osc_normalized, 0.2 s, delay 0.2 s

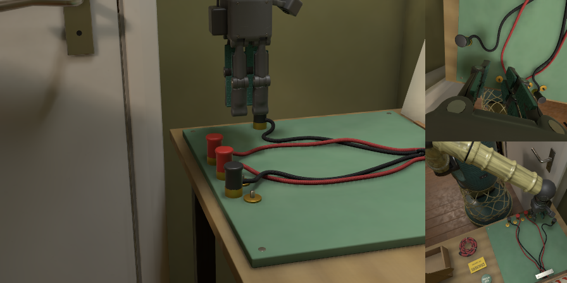R 650 143 78, 1 0 -100, -15 -99 0, 34. Camera 354 -621 323, 29 89 -36, 95 -31 -2

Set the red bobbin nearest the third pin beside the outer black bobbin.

[-0.135, -0.191, -0.011, 0.000, 0.009, 0.060, 0.39]
